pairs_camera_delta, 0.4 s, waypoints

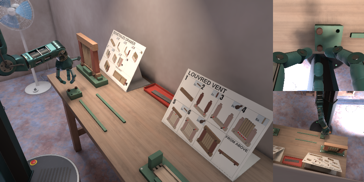R -406 -62 1263, 1 83 56, 10 56 -82, 28, tips 0 -22 153, 19 11 153, -19 11 153. Base. Camera 737, -1 -84 -55

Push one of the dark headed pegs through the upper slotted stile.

position x=-4 y=+49 z=+24 rotation rx=-1.1 ry=+0.4 rz=+0.6 thumb thumb_x=+0 thumb_y=+0 thumb_z=+0 index index_x=+0 index_y=+0 index_z=+0 middle middle_x=+0 middle_y=+0 middle_z=+0 | base forward=+0 left=+0 turn_left=+0.0
